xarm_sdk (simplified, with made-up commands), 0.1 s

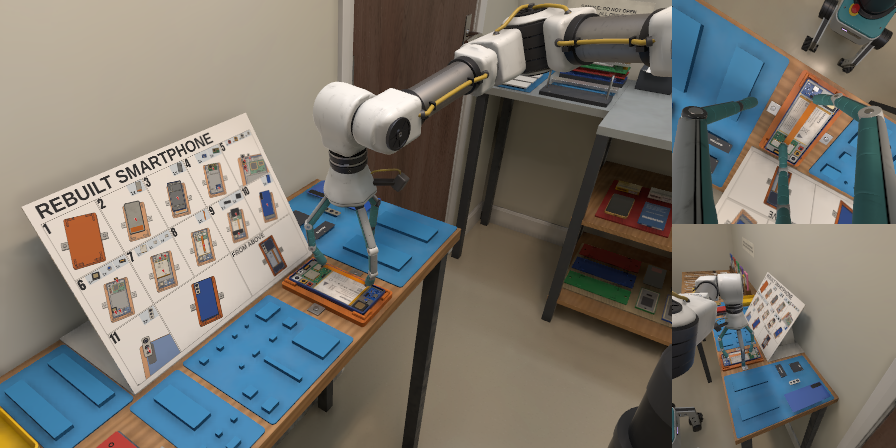R 514 -134 50, -1 -12 -99, 6 99 -12, 96, tips 0 -52 199, 49 27 199, -49 26 199. Base. Camera 149 524 612, 44 -72 -54, -85 -53 1
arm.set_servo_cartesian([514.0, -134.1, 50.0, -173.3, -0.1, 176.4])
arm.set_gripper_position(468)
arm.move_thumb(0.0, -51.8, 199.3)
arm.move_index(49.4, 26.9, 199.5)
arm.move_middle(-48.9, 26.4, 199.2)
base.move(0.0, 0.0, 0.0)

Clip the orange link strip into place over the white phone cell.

arm.set_servo_cartesian([513.9, -133.3, 48.8, -173.2, -0.1, 176.4])
arm.set_gripper_position(396)
arm.move_thumb(0.0, -52.0, 199.3)
arm.move_index(21.4, 21.9, 196.5)
arm.move_middle(-21.9, 21.3, 196.2)
base.move(0.0, -0.1, 0.0)
